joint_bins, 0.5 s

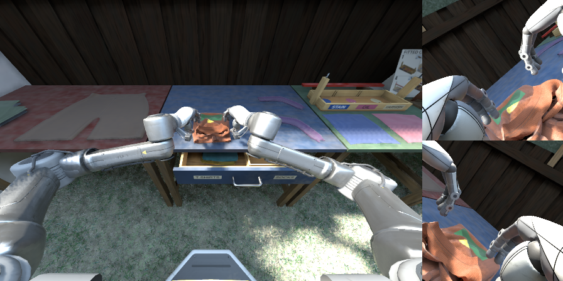R joints 43 45 -51 125 11 -67 60, 650 -85 890, 42 17 -89, 83 33 46, 41, tips 14 22 134, 25 79 135, 7 80 135, -11 80 131. L joints 49 50 -61 126 9 -65 70, 643 76 889, 42 -17 -89, -83 33 -45, 38, tips 14 -24 134, 25 -78 135, 7 -78 135, -11 -79 131. Torso joints 601. Base. Head 0 45. Camera 137 0 1302, 70 0 -71, 0 -100 0

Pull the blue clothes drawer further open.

143 132 128 126 155 118 126 107 128 128 128 128 128 128 128 128 128 128 128 128 143 130 130 127 158 120 122 108 128 128 128 128 128 128 128 128 128 128 128 128 129 128 128 128 128 128
